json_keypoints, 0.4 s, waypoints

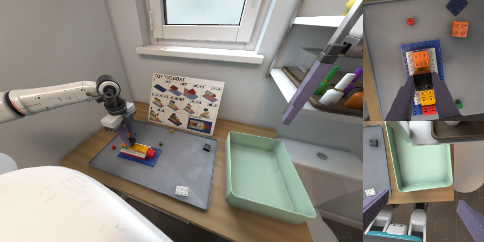R 426 -112 359, 0 0 -100, 0 -100 0, 128. L 332 432 92, 0 0 -100, 97 25 0, 30. Base. Head 31 40. Camera 143 44 515, 65 40 -64, 52 -85 0
{"right": {"points": [426.4, -112.0, 478.6, 426.4, -37.9, 358.7, 426.3, -185.9, 358.5]}, "left": {"points": [332.2, 432.0, 212.1, 356.4, 438.5, 92.1, 307.6, 425.7, 92.1]}, "base": [0.0, 0.0, 0.000], "head": [0.549, 0.699]}

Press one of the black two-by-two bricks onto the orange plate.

{"right": {"points": [426.3, -111.8, 478.6, 426.3, -37.7, 358.6, 426.2, -185.7, 358.6]}, "left": {"points": [332.2, 433.5, 206.2, 350.5, 438.5, 86.1, 313.0, 428.6, 86.2]}}
